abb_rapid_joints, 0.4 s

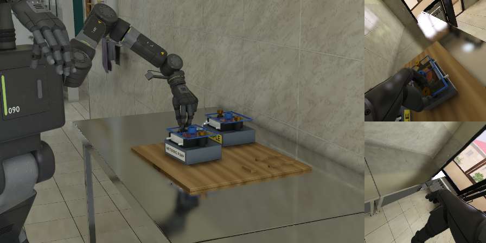R joints 113 42 -66 97 -99 105 -129, 460 -197 452, 0 0 -100, 100 0 0, 96, tips 15 -12 123, 21 106 124, 4 106 125, -13 107 122, -28 104 102. L joints 50 130 -93 97 -17 47 85, 126 615 120, 0 0 -100, -93 36 0, 19, tips 15 -30 124, 24 -63 125, 6 -65 125, -10 -42 57, -22 -42 51. Torso joints 360. Camera 1436 -937 616, -63 74 -23, 77 64 -2
T_ROB_R: MoveAbsJ [112.8,42.2,-65.9,96.8,-99.2,105.1,-128.9], vmax, fine, tool0;
T_ROB_R: g_MoveTo 96.0;
T_ROB_R: Set_thumb [14.9,-12.0,123.1];
T_ROB_R: Set_index [21.1,105.6,124.2];
T_ROB_R: Set_middle [3.9,106.3,125.3];
T_ROB_R: Set_ring [-12.6,106.7,121.6];
T_ROB_R: Set_little [-28.2,104.4,102.2];
T_ROB_L: MoveAbsJ [49.7,130.1,-93.3,97.3,-16.7,46.6,85.0], vmax, fine, tool0;
T_ROB_L: g_MoveTo 19.0;
T_ROB_L: Set_thumb [15.0,-30.1,124.1];
T_ROB_L: Set_index [24.1,-63.4,125.4];
T_ROB_L: Set_middle [6.0,-64.9,125.0];
T_ROB_L: Set_ring [-10.0,-42.2,56.7];
T_ROB_L: Set_little [-21.9,-41.6,51.3];
Set_torso [360.0];

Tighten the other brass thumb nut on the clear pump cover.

T_ROB_R: MoveAbsJ [112.7,42.3,-65.9,96.9,-99.2,105.1,-128.9], vmax, fine, tool0;
T_ROB_L: MoveAbsJ [50.4,122.4,-89.3,86.3,-23.3,67.3,68.9], vmax, fine, tool0;
T_ROB_L: g_MoveTo 3.3;
T_ROB_L: Set_thumb [14.9,-39.6,121.1];
T_ROB_L: Set_index [23.0,-57.9,123.4];
T_ROB_L: Set_middle [6.0,-60.4,123.5];
T_ROB_L: Set_ring [-9.9,-43.2,56.4];
T_ROB_L: Set_little [-21.3,-41.1,52.3];
